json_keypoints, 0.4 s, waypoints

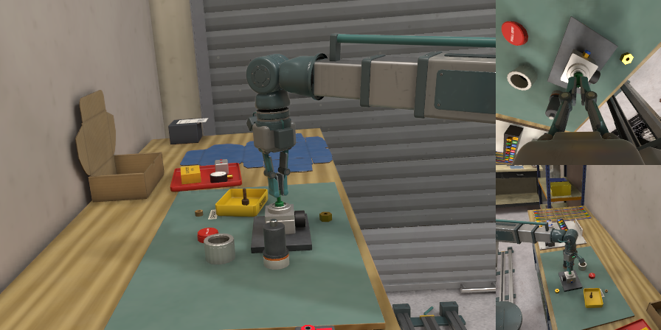R 579 -290 113, 0 0 -100, -87 -50 0, 6. Camera 557 742 447, 7 -96 -26, -100 -5 -8
{"arm": {"points": [579.0, -290.2, 233.0, 590.1, -283.6, 113.0, 567.4, -296.8, 113.0]}}

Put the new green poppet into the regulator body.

{"arm": {"points": [579.1, -290.3, 226.0, 587.4, -285.2, 106.0, 570.1, -295.2, 106.0]}}
